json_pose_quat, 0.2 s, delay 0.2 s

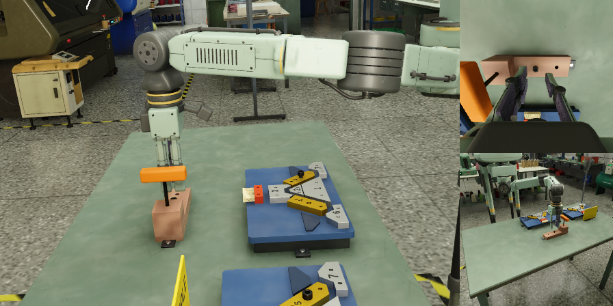R 799 159 81, 0 0 -100, 2 -100 0, 34. Base. Camera 632 1030 446, 6 -94 -34, -100 -4 -7
{"arm": {"position": [0.799, 0.159, 0.081], "rotation": [0.001, -1.000, -0.011, 0.000], "gripper": 0.034}, "base": [0.000, 0.000, 0.000]}

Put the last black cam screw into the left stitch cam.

{"arm": {"position": [0.805, 0.161, 0.077]}}
